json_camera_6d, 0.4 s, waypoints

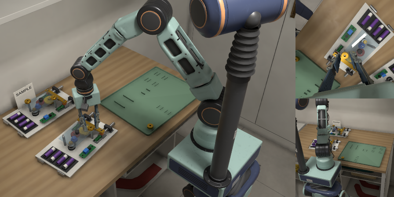R -233 107 1396, 0 76 65, -94 23 -27, 35. Base. Camera 1068, 0 -77 -64
{"arm": {"position": [-0.233, 0.107, 1.396], "rotation": [0.351, 0.605, -0.715, -0.936, 0.226, -0.268], "gripper": 0.035}, "base": [0.000, 0.000, 0.000]}

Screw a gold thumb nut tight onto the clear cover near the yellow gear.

{"arm": {"position": [-0.234, 0.107, 1.397], "rotation": [0.897, 0.290, -0.335, -0.443, 0.578, -0.686], "gripper": 0.036}, "base": [0.000, 0.000, 0.000]}
